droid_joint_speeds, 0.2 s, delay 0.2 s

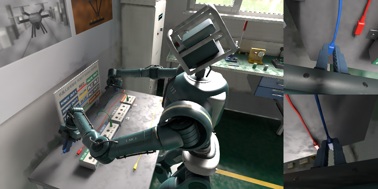R joints 62 35 -63 55 -141 88 -71, 597 -417 850, 8 -44 -89, 100 0 9, 12. L joints 64 18 -69 61 38 -95 119, 602 212 852, 17 39 -90, -98 19 -10, 12. Torso joints 409. Base. Camera 74 714 1624, 22 -81 -55, -95 -29 5

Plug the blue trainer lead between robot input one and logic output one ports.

[0.00, 0.01, 0.00, 0.02, 0.00, 0.01, 0.01, 1.00, 0.00, 0.01, 0.00, 0.02, 0.00, -0.01, 0.01, 1.00, 0.000, 0.000, 0.000, 0.00]
